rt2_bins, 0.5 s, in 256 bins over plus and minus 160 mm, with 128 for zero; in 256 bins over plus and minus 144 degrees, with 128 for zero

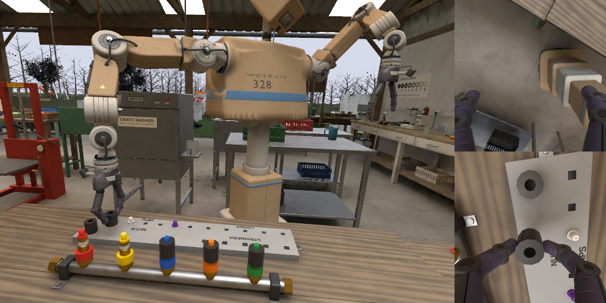R 149 -605 925, 0 0 -100, -76 65 0, 29, tips 0 -24 146, 0 22 146. L 303 359 1261, 0 0 -100, 0 -100 0, 126, tips 0 75 146, 0 -74 147. Base. Camera 848 -580 1275, -87 44 -23, 44 90 4

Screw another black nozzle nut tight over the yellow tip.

0 194 138 169 128 128 181 226 128 128 128 128 128 128 128 128 128 128 128 128 0 128 128 128 128 128 128 128 128 128
